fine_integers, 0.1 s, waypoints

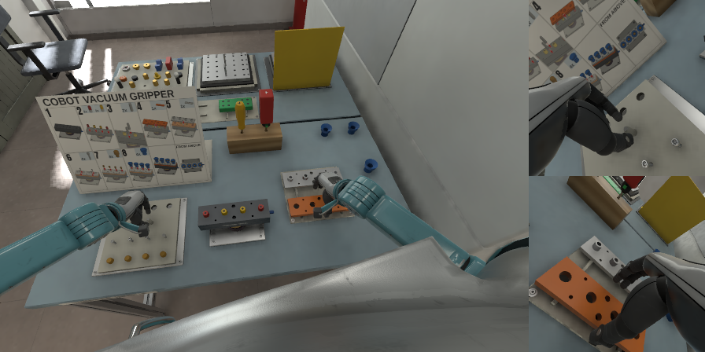R 360 -285 50, 0 0 -100, 98 -18 0, 80, tips 15 -1 125, 24 94 125, 6 94 125. L 453 214 53, 0 0 -100, -98 18 0, 13, tips 15 -27 124, 15 -67 125, 6 -43 74. Base. Head -17 56. Camera 88 -21 674, 53 -17 -83, -30 -96 0
36043,-28533,4997,-24086,-20164,19,7979,1515,-76,12467,2396,9389,12535,615,9418,12533,45295,21367,5268,20104,-24112,-29,1257,1500,-2747,12437,1501,-6702,12542,625,-4305,7420,0,0,0,-3007,9771

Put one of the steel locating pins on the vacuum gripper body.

36056,-28578,5040,-24086,-20163,18,8021,1484,-81,12451,2390,9397,12531,618,9440,12533,45295,21367,4468,20196,-24075,32,1229,1494,-2758,12437,1484,-6659,12537,637,-4314,7406,-74,-26,0,-2984,9755
